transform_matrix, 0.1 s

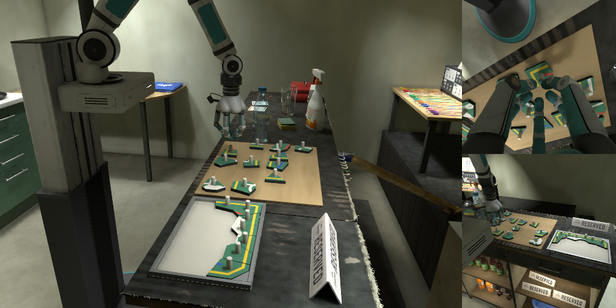R 473 108 87, 0 -1 -100, 100 7 0, 24, tips 0 -20 147, 19 -6 146, 12 16 147, -12 16 146, -19 -6 146. Base. Camera 614 -1094 505, -11 92 -38, 99 12 0
matrix: -0.074 0.997 -0.001 0.473 0.997 0.074 -0.009 0.108 -0.009 -0.001 -1.000 0.087; gripper: 0.024; thumb: 0.000 -0.020 0.147; index: 0.019 -0.006 0.146; middle: 0.012 0.016 0.147; ring: -0.012 0.016 0.146; little: -0.019 -0.006 0.146
base: 0.000 0.000 0.000

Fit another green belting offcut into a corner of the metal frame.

matrix: -0.108 0.994 -0.002 0.472 0.994 0.108 0.002 0.117 0.003 -0.002 -1.000 0.087; index: 0.019 -0.006 0.147; middle: 0.012 0.016 0.148; ring: -0.012 0.016 0.147; little: -0.020 -0.006 0.147
